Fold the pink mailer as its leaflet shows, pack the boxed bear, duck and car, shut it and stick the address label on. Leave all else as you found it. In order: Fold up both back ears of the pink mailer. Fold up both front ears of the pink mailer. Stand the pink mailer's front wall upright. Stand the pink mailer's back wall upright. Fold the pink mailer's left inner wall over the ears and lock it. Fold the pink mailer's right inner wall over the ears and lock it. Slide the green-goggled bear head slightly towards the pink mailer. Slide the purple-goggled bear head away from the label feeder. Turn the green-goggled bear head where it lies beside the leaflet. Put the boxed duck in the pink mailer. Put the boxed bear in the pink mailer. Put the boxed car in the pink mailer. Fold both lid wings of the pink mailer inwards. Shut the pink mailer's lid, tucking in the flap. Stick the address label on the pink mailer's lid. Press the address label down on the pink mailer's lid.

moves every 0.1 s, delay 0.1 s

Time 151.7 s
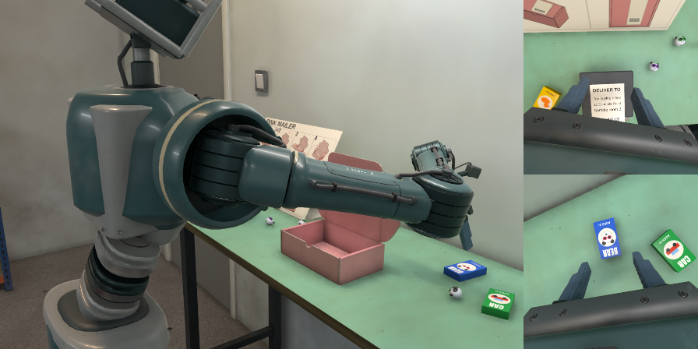C514 R606598498537591518544500410067e564549416 L475585613528595512528503404068e391532574

L449514539497511513500
L449516538498511513500
L449517538498512513500
L450516538498511513500e512500505
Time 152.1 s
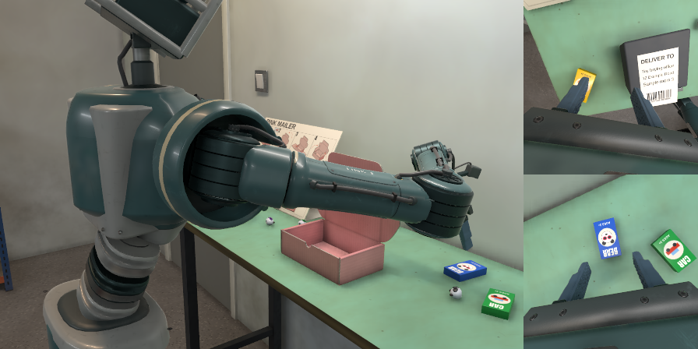C514 R606598498537591518544500410067e564549416 L453591628512599504512502401068e392533574

L458514532498509511500e513500505
L469510523499507508500e512500505
L484505513500504505500e507500503
hold
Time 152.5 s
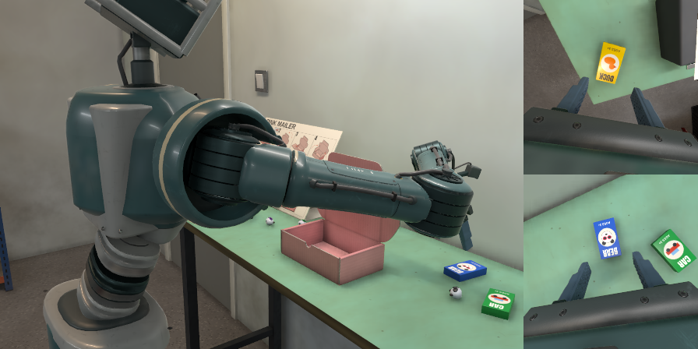C514 R606598498537591518544500410067e564548416 L439596638500600500501500400068e397533576

hold
L501500500500500500500
hold
hold
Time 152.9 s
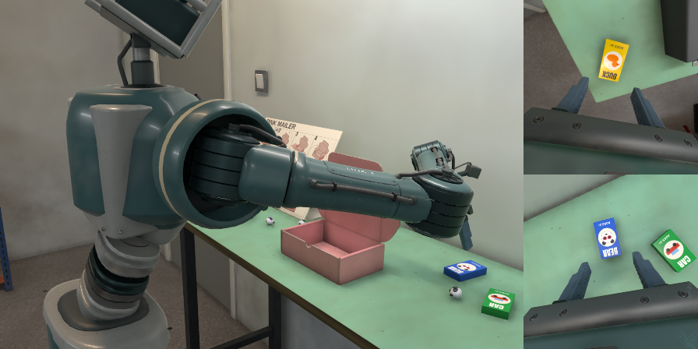C514 R606598498537591518544500410067e564549416 L439596638500600500501500400068e397533576

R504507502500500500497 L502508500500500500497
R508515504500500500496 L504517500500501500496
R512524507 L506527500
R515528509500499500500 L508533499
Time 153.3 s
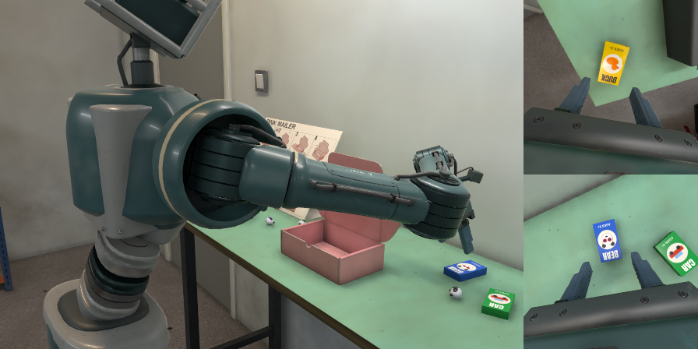C514 R609603500537591518544500410063e564551419 L440602638500600500500500400064e399535577

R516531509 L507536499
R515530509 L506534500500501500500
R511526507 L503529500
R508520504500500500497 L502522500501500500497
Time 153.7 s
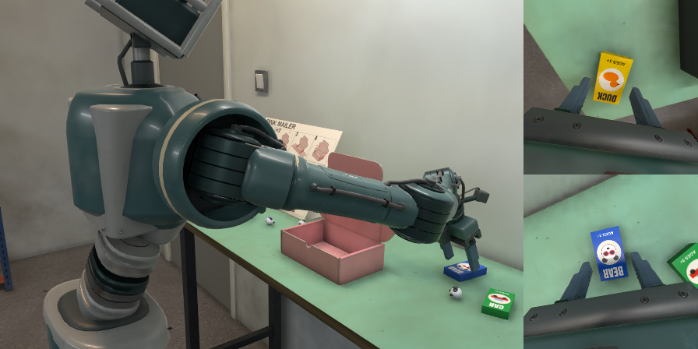C514 R615615504537591518545500411063e561556427 L443616638500600500499500400064e404539578

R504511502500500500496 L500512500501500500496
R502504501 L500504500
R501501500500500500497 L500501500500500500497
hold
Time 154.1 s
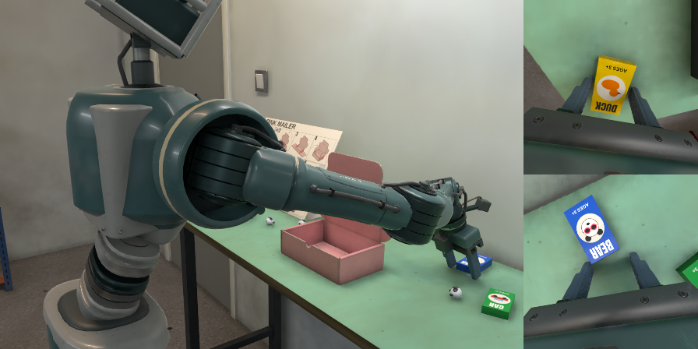C514 R616618505536591518545500411056e560557429 L443619638500600500499500400057e404540578

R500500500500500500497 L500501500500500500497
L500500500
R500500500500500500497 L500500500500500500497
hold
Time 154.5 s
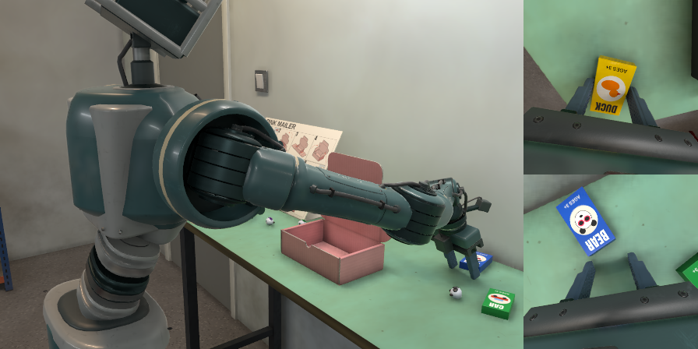C514 R616618505536591518545500411050e560557429 L443620638500600500499500400051e404540578

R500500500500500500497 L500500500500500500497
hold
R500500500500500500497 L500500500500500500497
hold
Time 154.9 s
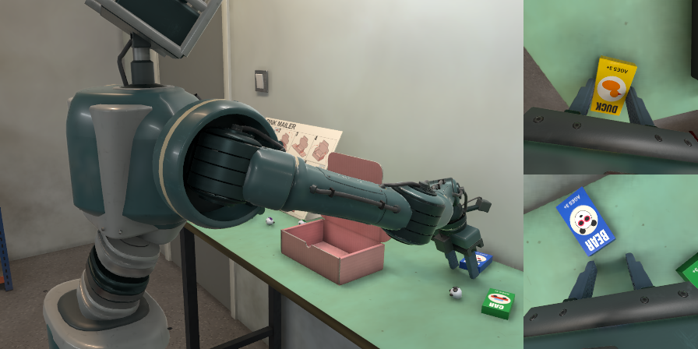C514 R616618505536591518545500411044e560557429 L443620638500600500499500400048e404540578

R500499500500498499524
R500497500501492498500 L500500500500500500496
R501496500502486497500 L500500500500500500509
R501495500503483496500
